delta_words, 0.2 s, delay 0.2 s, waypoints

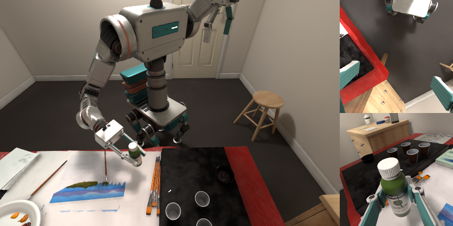R -127 530 339, 80 34 -50, -53 1 -85, 39. L 195 188 685, 0 100 0, 69 0 72, 144. Camera 643, 0 66 75, 100 0 0

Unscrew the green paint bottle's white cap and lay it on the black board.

R right 32 up 11 away 28 tipaway 0 close 7 L down 21 near 4 tipaway 0 close 40
